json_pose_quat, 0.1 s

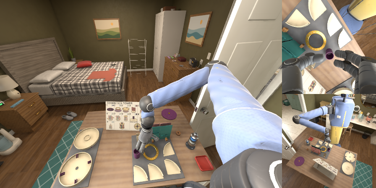R 459 -244 208, -1 7 -100, -46 88 6, 28, tips 0 -26 159, 15 25 160, -15 25 160. Head -26 34. Camera 120 -64 911, 75 -35 -56, -43 -90 -2
{"arm": {"position": [0.459, -0.244, 0.208], "rotation": [0.005, -0.238, 0.971, 0.033], "gripper": 0.028, "thumb": [0.000, -0.026, 0.159], "index": [0.015, 0.025, 0.160], "middle": [-0.015, 0.025, 0.160]}, "head": [-0.446, 0.596]}

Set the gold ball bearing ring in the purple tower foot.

{"arm": {"position": [0.460, -0.251, 0.210], "rotation": [0.003, -0.242, 0.970, 0.016]}}
